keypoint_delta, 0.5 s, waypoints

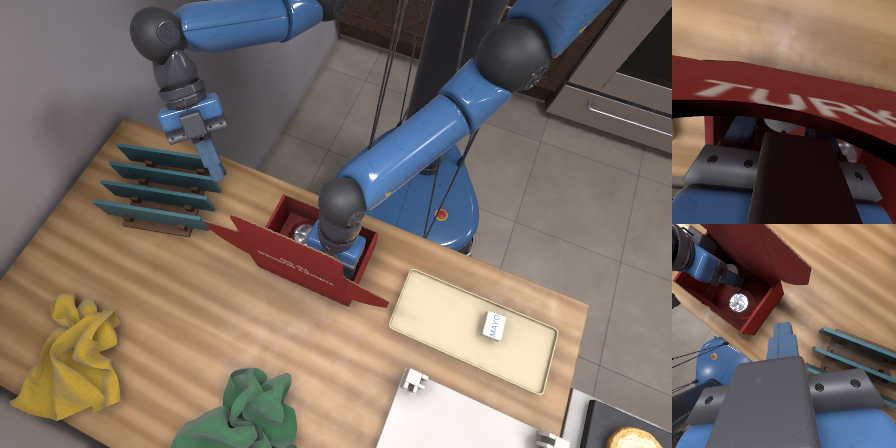R -217 625 349, 22 79 -57, -93 0 -36, 0. L -21 787 216, -10 97 -22, -91 0 41, 58. Base. Camera 1675, -1 93 37, 100 1 0

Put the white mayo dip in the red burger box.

R500500500504500501496500498 L500459499496500503504500499 B500500500
